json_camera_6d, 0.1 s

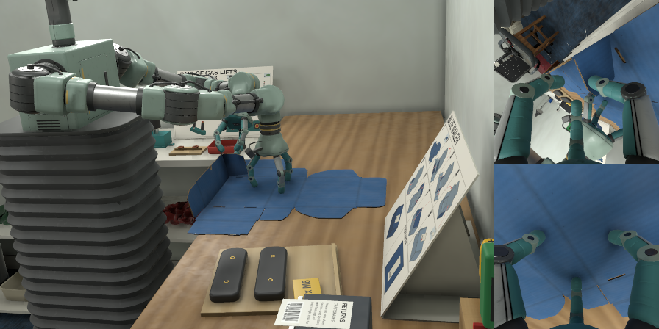R 78 52 1677, 9 95 31, -29 -28 92, 98, tips 0 -57 147, 49 28 146, -50 29 146. L -46 -45 1753, -17 88 -44, 41 47 78, 40, tips 0 28 146, 24 -14 147, -24 -14 147. Base. Camera 583, -9 -95 -30
{"right": {"position": [0.078, 0.052, 1.677], "rotation": [-0.954, 0.170, -0.247, -0.287, -0.275, 0.918], "gripper": 0.098, "thumb": [0.000, -0.057, 0.147], "index": [0.049, 0.028, 0.146], "middle": [-0.050, 0.029, 0.146]}, "left": {"position": [-0.046, -0.045, 1.753], "rotation": [-0.898, 0.051, 0.437, 0.407, 0.472, 0.782], "gripper": 0.040, "thumb": [0.000, 0.028, 0.146], "index": [0.024, -0.014, 0.147], "middle": [-0.024, -0.014, 0.147]}, "base": [0.000, 0.000, 0.000]}

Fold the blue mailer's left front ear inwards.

{"right": {"position": [0.077, 0.064, 1.681], "rotation": [-0.953, 0.170, -0.251, -0.289, -0.266, 0.919], "gripper": 0.099, "thumb": [0.000, -0.058, 0.147], "index": [0.051, 0.031, 0.147], "middle": [-0.044, 0.030, 0.147]}, "left": {"position": [-0.064, -0.039, 1.741], "rotation": [-0.788, 0.080, 0.611, 0.582, 0.424, 0.694], "gripper": 0.039, "thumb": [0.000, 0.026, 0.146], "index": [0.024, -0.014, 0.147], "middle": [-0.024, -0.014, 0.147]}, "base": [0.000, 0.000, 0.000]}
